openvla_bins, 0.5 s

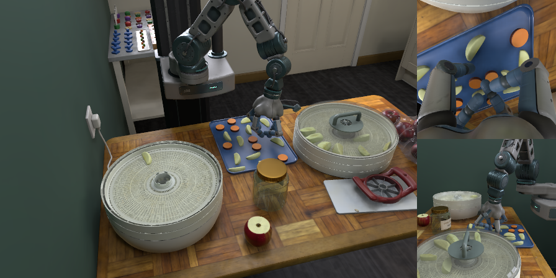R 194 -12 1200, -15 86 49, -81 18 -56, 22, tips 0 -45 158, 20 0 125, 0 -4 146, -21 0 125. Base. Camera 772, -5 -80 -60

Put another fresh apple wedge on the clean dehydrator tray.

141 127 125 152 142 99 35 128 128 128 128 128 128 128 128 128 128 128 128 128 128 128
